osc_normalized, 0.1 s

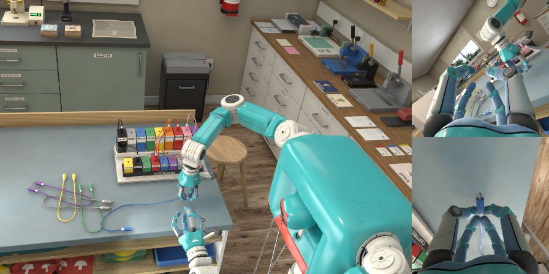R 355 -362 51, 3 2 -100, 80 60 4, 9, tips 0 -14 122, 14 0 122, 0 9 120, -8 0 120. L 415 -150 183, 8 -96 25, -100 -8 0, 29, tips 0 21 123, 22 0 123, 0 -22 123, -22 0 123. Base. Camera 688 744 1123, -26 -78 -56, -96 24 12

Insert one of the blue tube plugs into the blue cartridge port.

[-0.106, -0.111, 0.036, 0.033, 0.111, -0.148, 1.00, 0.000, 0.000, 0.000, 0.000, 0.000, 0.000, 0.000, 0.000, 0.000, 0.000, 0.000, 0.000, 0.000, 0.000, 0.000, 0.000, 0.000, 0.000, 0.53, 0.000, 0.000, 0.000, 0.000, 0.000, 0.000, 0.000, 0.000, 0.000, 0.000, 0.000, 0.000, 0.000, 0.000, 0.000]
